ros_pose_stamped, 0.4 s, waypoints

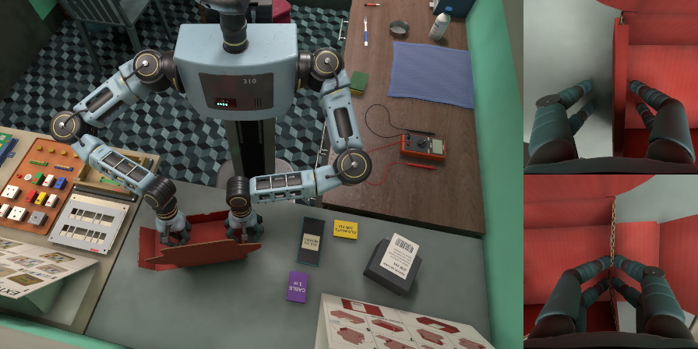R 452 -195 839, 31 4 -95, 13 -99 0, 0, tips 18 -5 130, 19 9 131, -19 7 130, -19 -7 130. L 419 13 822, 20 2 -98, 16 -99 1, 48, tips 19 32 130, 19 -32 131, -19 -32 131, -19 47 132. Base. Camera 748 104 1834, -47 -4 -88, -3 100 -3
right_pose: {position: {x: 0.4522, y: -0.1946, z: 0.8386}, orientation: {x: -0.985, y: -0.064, z: -0.160, w: 0.010}}
right_gripper: {position: 0.0000}
right_thumb: {thumb_x: 0.0175, thumb_y: -0.0053, thumb_z: 0.1302}
right_index: {index_x: 0.0186, index_y: 0.0087, index_z: 0.1308}
right_middle: {middle_x: -0.0186, middle_y: 0.0072, middle_z: 0.1296}
right_ring: {ring_x: -0.0186, ring_y: -0.0068, ring_z: 0.1298}
left_pose: {position: {x: 0.4188, y: 0.0129, z: 0.8221}, orientation: {x: -0.992, y: -0.079, z: -0.101, w: 0.004}}
left_gripper: {position: 0.0479}
left_thumb: {thumb_x: 0.0191, thumb_y: 0.0323, thumb_z: 0.1304}
left_index: {index_x: 0.0186, index_y: -0.0318, index_z: 0.1309}
left_middle: {middle_x: -0.0186, middle_y: -0.0315, middle_z: 0.1309}
left_ring: {ring_x: -0.0186, ring_y: 0.0466, ring_z: 0.1316}
base: {forward: 0.0000, left: 0.0000, turn_left: 0.000}

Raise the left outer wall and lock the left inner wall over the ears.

right_pose: {position: {x: 0.4526, y: -0.1954, z: 0.8351}, orientation: {x: -0.985, y: -0.063, z: -0.158, w: 0.011}}
right_thumb: {thumb_x: 0.0179, thumb_y: 0.0015, thumb_z: 0.1272}
right_index: {index_x: 0.0186, index_y: -0.0027, index_z: 0.1259}
right_middle: {middle_x: -0.0186, middle_y: -0.0084, middle_z: 0.1215}
right_ring: {ring_x: -0.0186, ring_y: 0.0074, ring_z: 0.1232}
left_pose: {position: {x: 0.4244, y: 0.0106, z: 0.8798}, orientation: {x: -0.980, y: -0.079, z: -0.180, w: 0.013}}
left_gripper: {position: 0.0483}
left_thumb: {thumb_x: 0.0191, thumb_y: 0.0325, thumb_z: 0.1305}
left_index: {index_x: 0.0186, index_y: -0.0318, index_z: 0.1310}
left_middle: {middle_x: -0.0186, middle_y: -0.0320, middle_z: 0.1310}
left_ring: {ring_x: -0.0186, ring_y: 0.0333, ring_z: 0.1315}
base: {forward: 0.0000, left: -0.0001, turn_left: 0.000}
